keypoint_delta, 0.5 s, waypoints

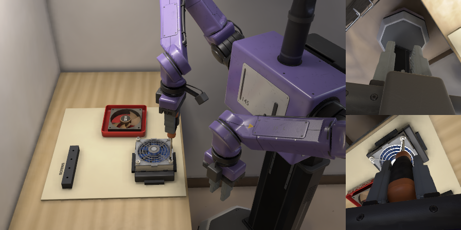R 13 720 821, 0 100 -1, -33 -1 -94, 30. L 138 765 617, 0 100 0, -68 0 73, 26. Camera 948, 1 64 77, 100 -2 0

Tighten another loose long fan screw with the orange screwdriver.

R498505500514501482492501517 L499500500500499499501499500
